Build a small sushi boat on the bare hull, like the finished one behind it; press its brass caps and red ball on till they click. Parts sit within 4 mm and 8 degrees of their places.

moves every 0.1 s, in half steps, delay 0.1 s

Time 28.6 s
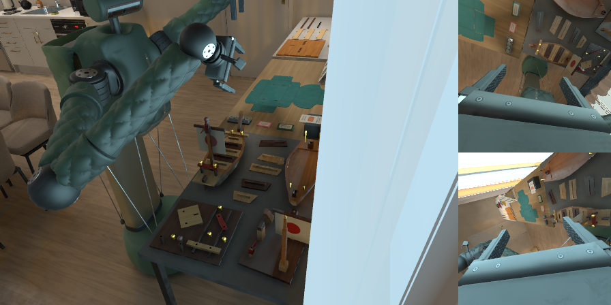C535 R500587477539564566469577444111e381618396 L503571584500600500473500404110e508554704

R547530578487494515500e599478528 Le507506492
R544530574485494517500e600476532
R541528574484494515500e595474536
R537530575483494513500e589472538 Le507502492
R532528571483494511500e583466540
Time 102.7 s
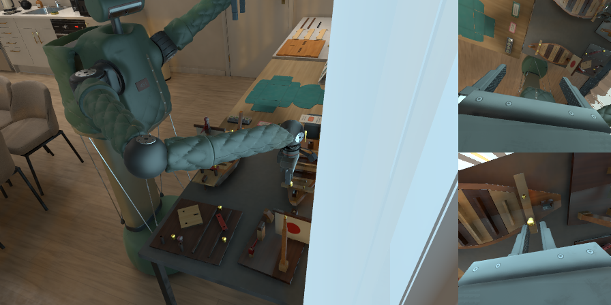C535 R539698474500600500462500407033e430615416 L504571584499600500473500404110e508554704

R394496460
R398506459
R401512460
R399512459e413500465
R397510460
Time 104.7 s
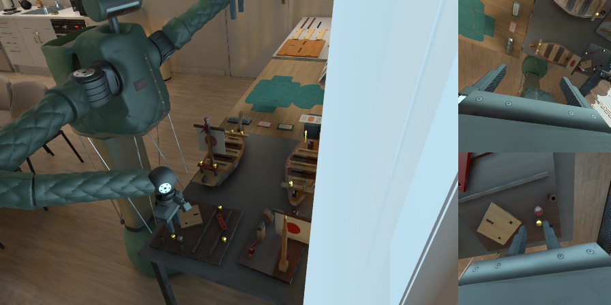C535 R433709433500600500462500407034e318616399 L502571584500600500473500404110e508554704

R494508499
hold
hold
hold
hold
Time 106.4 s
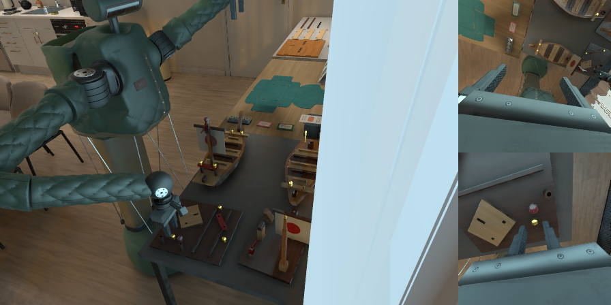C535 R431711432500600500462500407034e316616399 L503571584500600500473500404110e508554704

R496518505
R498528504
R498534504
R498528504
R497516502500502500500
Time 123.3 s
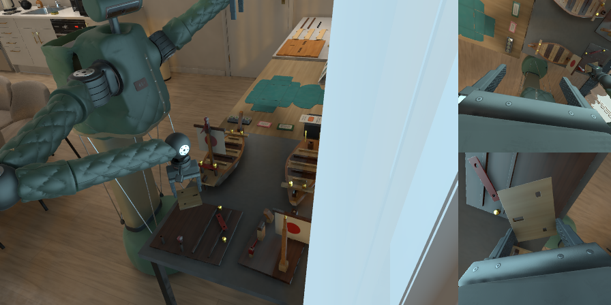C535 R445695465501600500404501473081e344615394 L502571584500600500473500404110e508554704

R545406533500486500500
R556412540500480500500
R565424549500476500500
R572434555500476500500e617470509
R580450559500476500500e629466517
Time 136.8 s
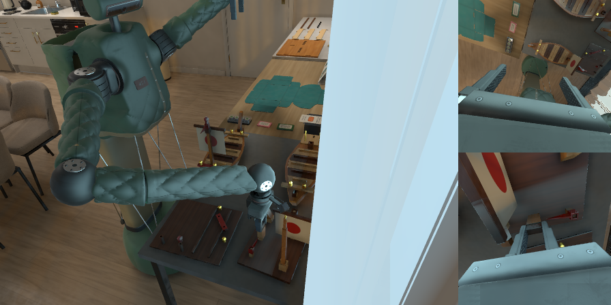C535 R510706427500600500454500411029e391618398 L503571584500600500473500404110e508553704

R498434504
R503414510e512468503 Le507504492
R509400521
R521408544
R535426566498498501500
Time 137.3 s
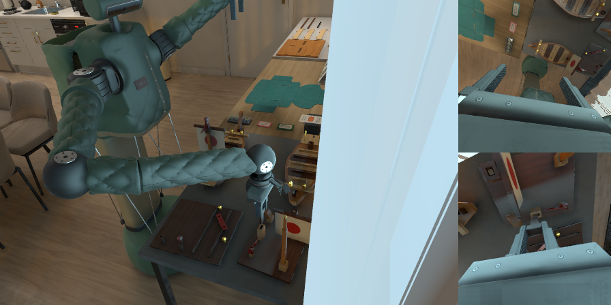C535 R511687429500600500454500411029e390611398 L503571584500600500473500404110e508553704

R547448585
R551464594500498500500e586490530
R552476598500498500500e589488535
R552486598500498500500
R551494597500498500500
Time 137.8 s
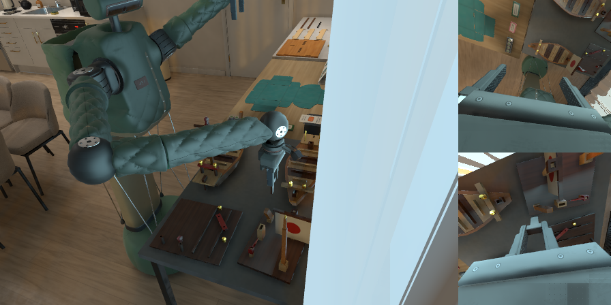C535 R523674451499600500455499411029e407605404 L503571584500600500473500404110e508553704

R552498598502498499500
R552504598502498499500
R551506597e590506555
R552506598500498500500
R552506594
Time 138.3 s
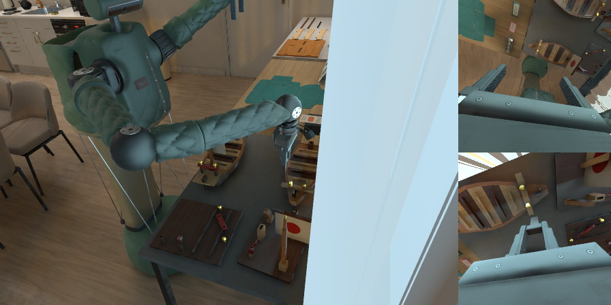C535 R538675477499600500457500410029e429606415 L503571584500600500473500404110e508553704

R551510597500498497500
R549510594500498497500
R550508595500496500500
R550508595e582510581
R549508594
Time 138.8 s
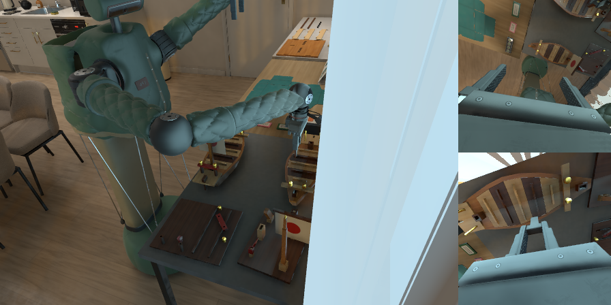C535 R553678504499600500459499409029e450608432 L503571585500600500473500404110e508553704

R551508597500498497500
R550510592
R550508592502498499500
R551506597
R551508597502498499500
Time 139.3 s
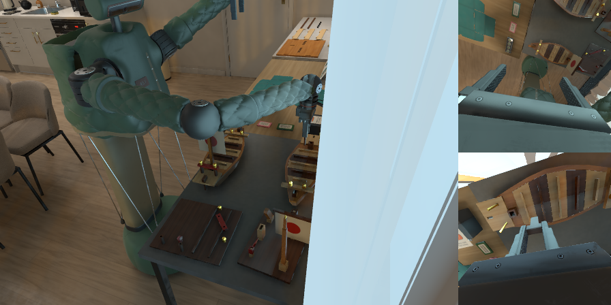C535 R568681529499600500460499408029e467610453 L503571585500600500473500404110e508553704

R550510595
R547514588499498498500
R540518575
R530522560
R517520532
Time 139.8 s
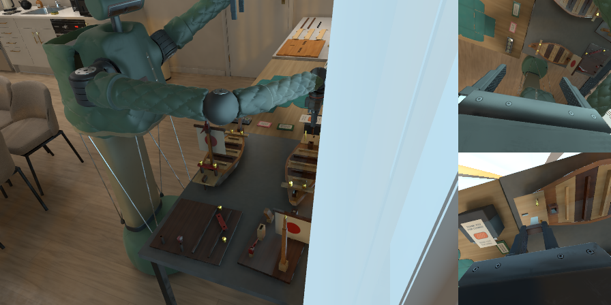C535 R581686554499600500462499408029e481614478 L503571585500600500473500404110e508552704

R505516514
R500508503
hold
hold
hold
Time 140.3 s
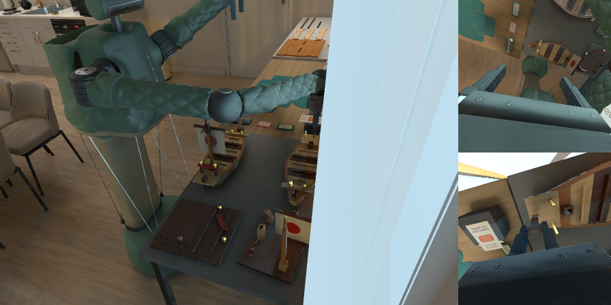C535 R584690559499600500462500408029e483617484 L503571584500600500473500404110e508552703

hold
R496496498
R495496494
hold
hold
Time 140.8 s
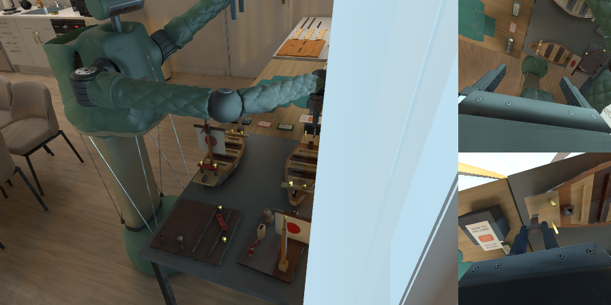C535 R584690559499600500462499408029e483617484 L503571585500600500473500404110e508552704

hold
hold
hold
hold
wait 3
R496504498
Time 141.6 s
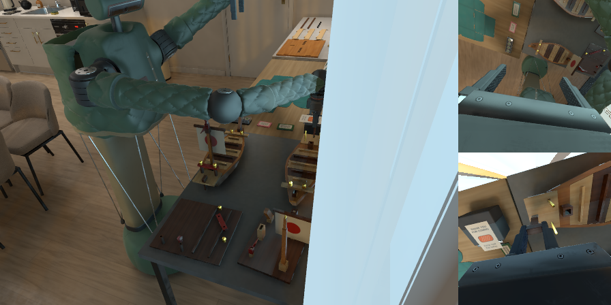C535 R584690558499600500462500408029e483617483 L503571585500600500473500404110e508552704

R496510498500498497500
R496512498
R496510498
R496512498
R497516500
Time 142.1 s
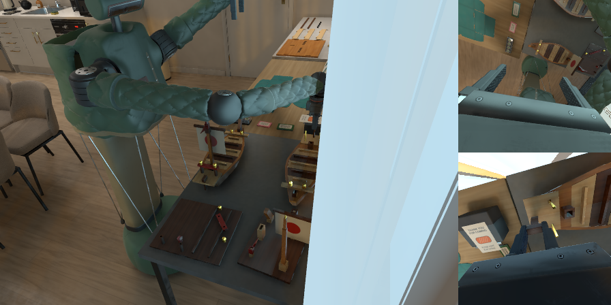C535 R584693558500600500463500407029e482618483 L503571585500600500473500404110e508552704

R497526500
R497534500
R496538498
R497532500
R497522500
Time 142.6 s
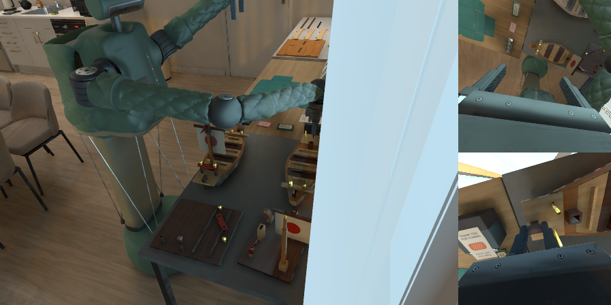C535 R584701558500600500462500407029e482623484 L503571585500600500473500404110e508552704

R497512500
R496504498
hold
hold
hold
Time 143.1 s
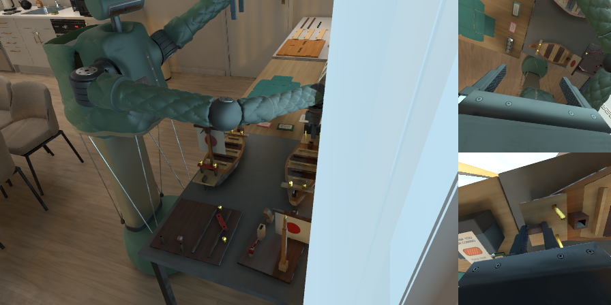C535 R583705558500600500463500407029e482625484 L503571585500600500473500404110e508552704

R499496498500500500513
hold
R497496500
hold
hold
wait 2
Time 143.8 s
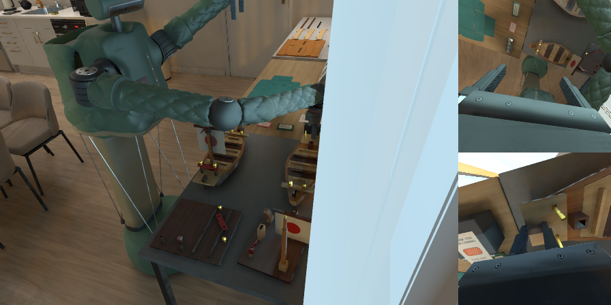C535 R584705558500600500463500407031e482625484 L503571585500600500473500404110e508552704

hold
R497490500
R497476500
R494452495502500499490
R485428487
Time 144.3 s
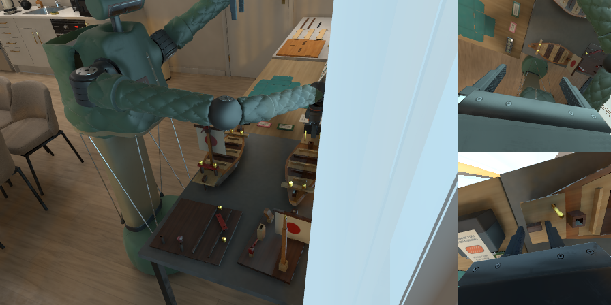C535 R584702558500600500463500407042e482624484 L503571585500600500473500404110e508552704

R469416473500500500500
R452422454
R437438440
R427454430e462474421 Le507510500
R423466425
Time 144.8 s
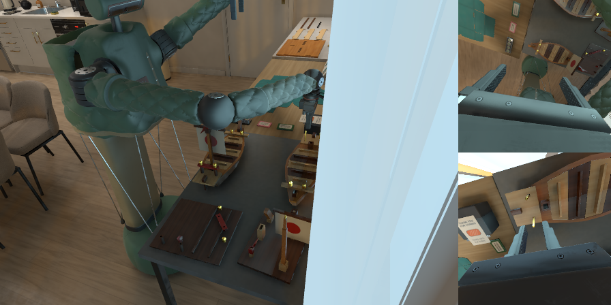C535 R572684547501600500463500407032e476613468 L503571584500600500473500404110e508552703

R421476422
R419486423
R419490423
R419496423
R417500420
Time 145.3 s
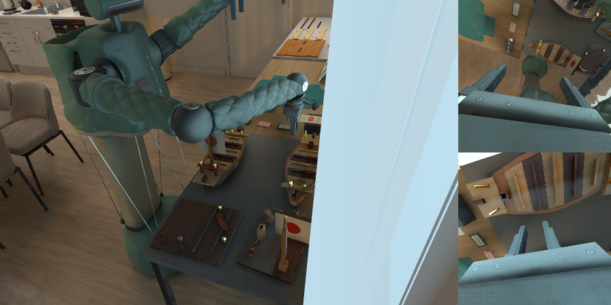C535 R552679527501600500463501407032e461608444 L503571585500600500473500404110e508553704

R419500423
R418502422e432504434
R419502423e430500438 Le506506495
R420502425
R420504425
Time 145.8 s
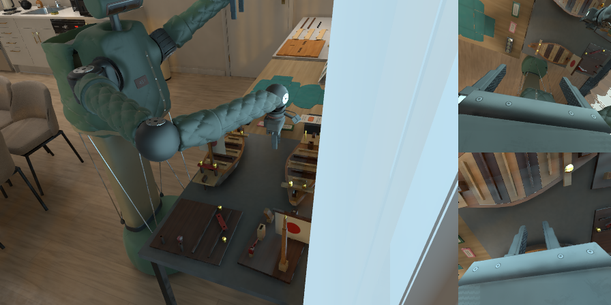C535 R530680506501600500463500407032e440607423 L503571585500600500473500404110e508552704

R421498422
R419504423
R419504423e414504453
R419502423e413502458
R422502424e410504461
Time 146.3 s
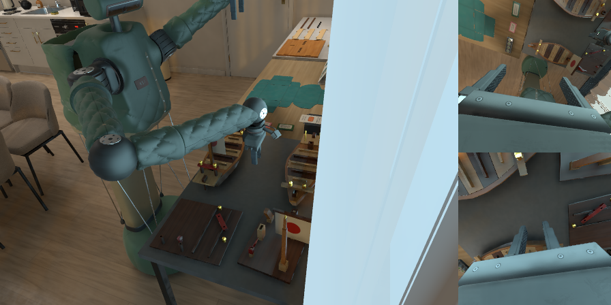C535 R509681486501600500463501407032e415608407 L503571584500600500473500404110e508553705

R419504423e404506463
R421498422
R420502425
R421502427
R420502425
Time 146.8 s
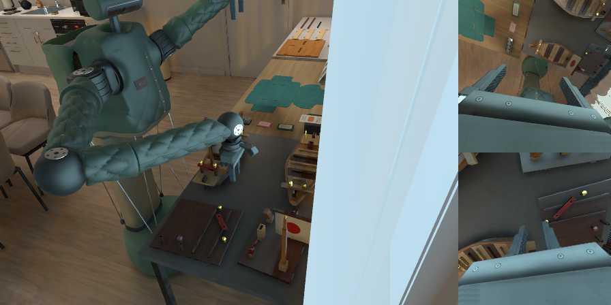C535 R488683465501600500463501407032e386608397 L503571584500600500473500404110e508553704

R420502425e403502488
R421504427e403502491
R423506428e405504497
R421510427
R425512429
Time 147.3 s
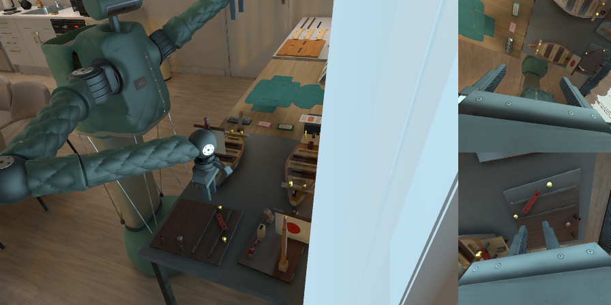C535 R466685444501600501463501407032e355609393 L503571584500600500473500404110e508553704

R424520430
R424526430
R426538433
R436550438
R449558453
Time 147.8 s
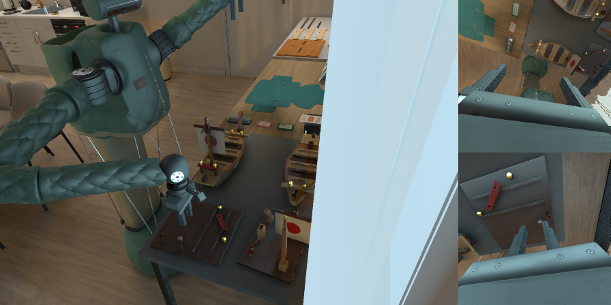C535 R447693425501600501463501407032e328613396 L502571584500600500473500404110e508553704

R466560468
R481550485
R493532498
R498516501
R500504503
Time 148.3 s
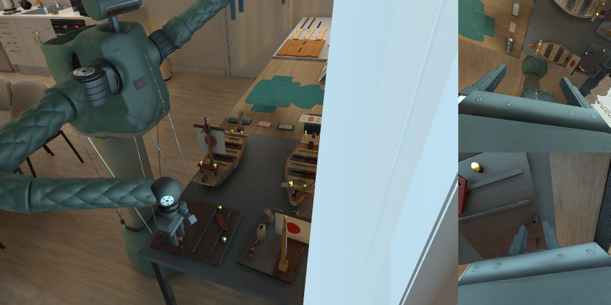C535 R440707419500600500463500407032e321615398 L503571584500600500473500404110e508553704

hold
hold
R498496501
hold
hold
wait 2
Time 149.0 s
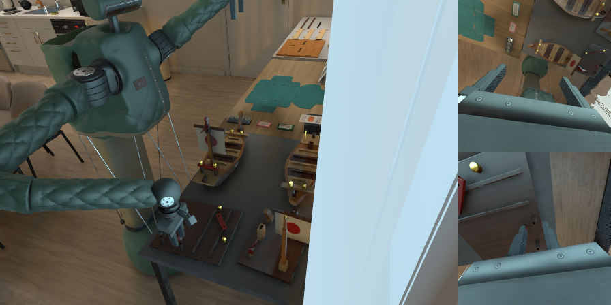C535 R440707418500600500463500407032e321615398 L503571584500600500473500404110e508553704

hold
R500496507
hold
hold
hold
R500508503
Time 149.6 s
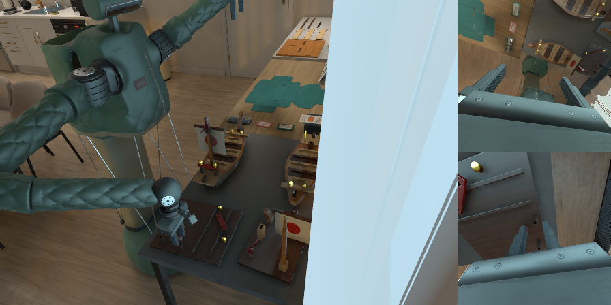C535 R440707419500600500463500407032e321615398 L503571584500600500473500404110e508553704

R501522504498502501500
R501532504e527502492
R500536503e528502494
R498528501
R498518504
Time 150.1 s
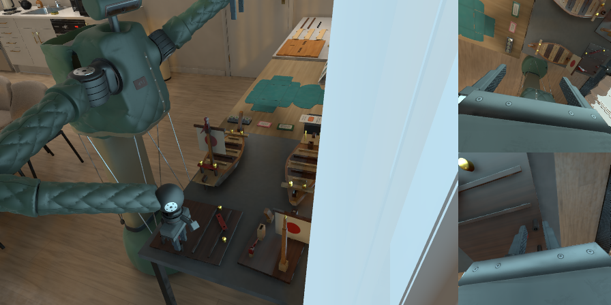C535 R441715419500600500462500408032e324615397 L503571584500600500473500404110e508553704

R498508504
hold
hold
R498496501500500500468
hold
hold
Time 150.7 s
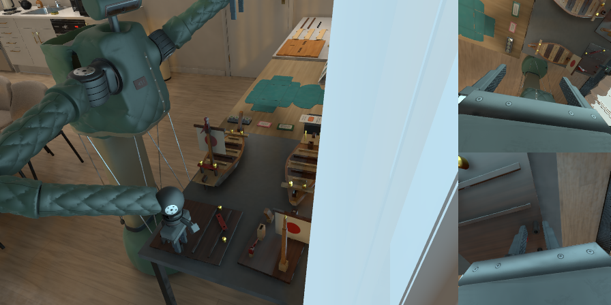C535 R440717419500600500462500408032e325616397 L503571584500600500473500404110e508553704

R500496503
hold
hold
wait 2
R500484503
R504468505
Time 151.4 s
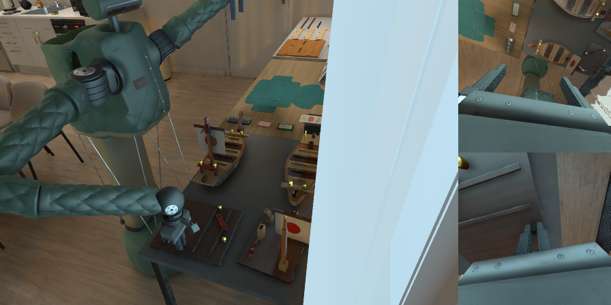C535 R440717419500600500462500408013e325616397 L503571584500600500473500404110e508553704

R521454521
R543446540
R564452557
R575464566e598494483
R581472574
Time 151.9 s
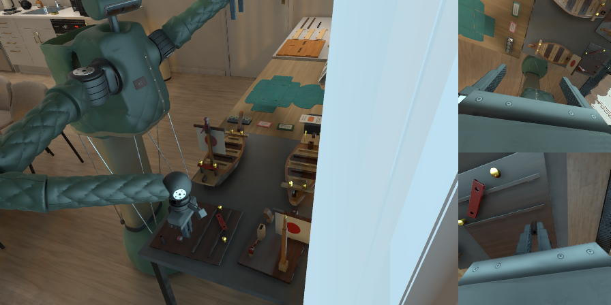C535 R449706426500600500462500408013e332615395 L503571584500600500473500404110e508553704

R581476574
R581480574
R580482572
R580482575e620496506
R580482575
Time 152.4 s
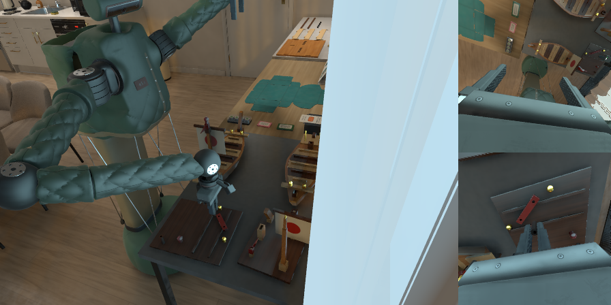C535 R471701445499600500462500408013e361615394 L503571584500600500473500404110e508553704

R581480574
R581482574
R583482575
R580480572e617498534
R581480574e615496538
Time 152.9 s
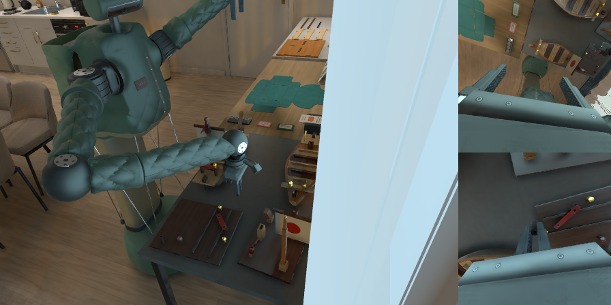C535 R494697465499600500462500408013e391614398 L503571584500600500473500404110e508553704

R581480574e614496544
R579484573
R579482571
R579480571
R580482572
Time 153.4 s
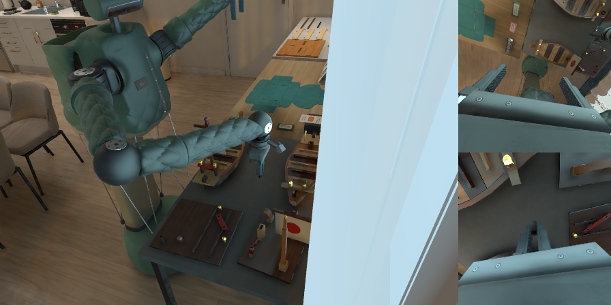C535 R516693485499600500462499408013e418612409 L503571584500600500473500404110e508553704

R578482569
R580482572e595498568
R580482572
R579482571
R581480569
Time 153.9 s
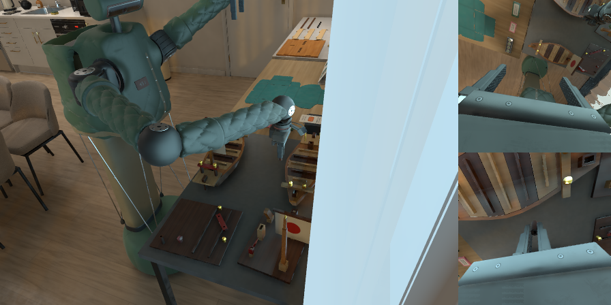C535 R539689504499600500462499408013e442611425 L503571585500600500473500404110e508553704

R581480569
R578482569
R578482569
R579480571
R579482571
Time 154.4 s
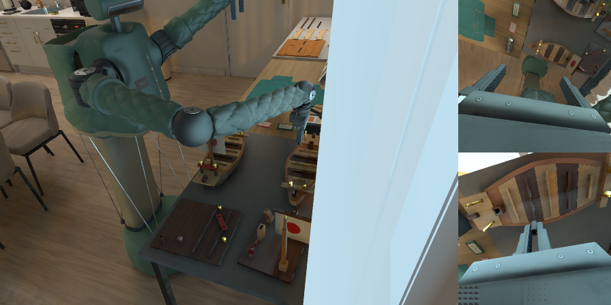C535 R561684523499600500462500408013e462611446 L503571585500600500473500404110e508553704

R579484571
R577488567
R564496557
R550506545
R531512527
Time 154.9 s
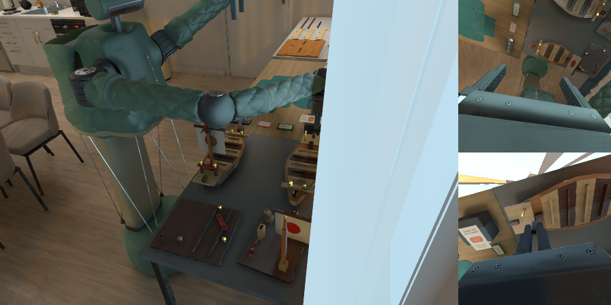C535 R582682542499600500462499408013e478612471 L503571585500600500473500404110e508553704

R513512510
R501506502
hold
hold
hold
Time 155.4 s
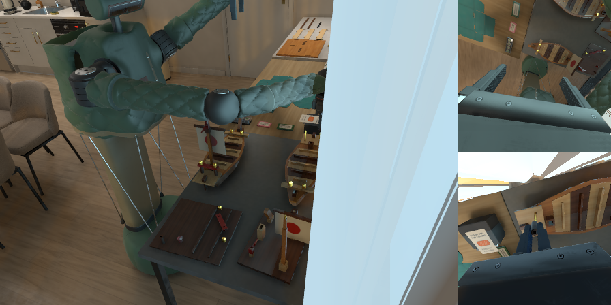C535 R587685546500600500462500408013e480614478 L503571584500600500473500404110e508552703

hold
hold
R496496495
R495496494
hold
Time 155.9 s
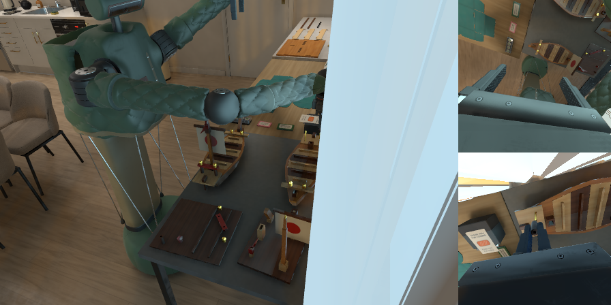C535 R587685546500600500462500408013e480614477 L503571585500600500473500404110e508552704

hold
hold
R497498500
hold
hold
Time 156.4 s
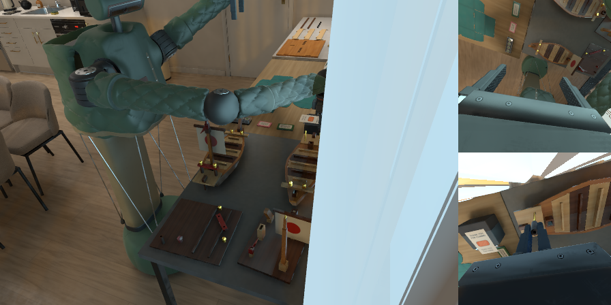C535 R587685545500600500462500408013e480614477 L503571585500600500473500404110e508552704

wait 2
R497502500
R497510500
R497514500
R496512498
R496514498
